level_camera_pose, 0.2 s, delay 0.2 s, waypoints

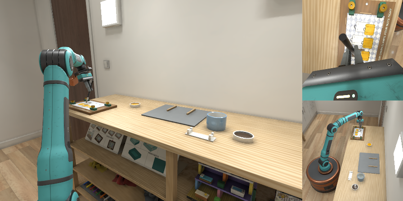R -466 211 1282, 32 94 -11, -33 0 -94, 11. Base. Camera 1180, 0 23 97, 100 2 0
R384553570532594489467500406011 B500500500

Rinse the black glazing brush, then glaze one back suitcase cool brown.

R384553565532594489467500406000
